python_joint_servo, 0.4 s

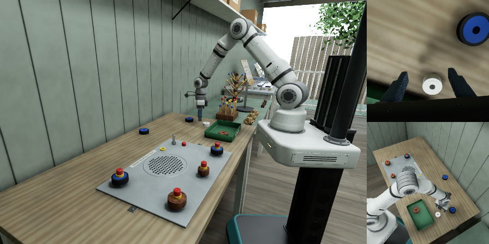R joints 40 39 107 0 34 -40, 456 -332 52, -1 0 -100, 0 -100 0, 70. Torso joints 555. Base. Camera 525 928 448, 3 -95 -32, -100 -3 2
arm.servo_j([0.696, 0.684, 1.872, -0.005, 0.593, -0.695])
arm.gripper.move(0.070)
torso.move(0.555)
base.move(0.000, 0.000, 0.000)

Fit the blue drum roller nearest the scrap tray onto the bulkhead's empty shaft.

arm.servo_j([0.730, 0.859, 1.530, -0.006, 0.754, -0.729])
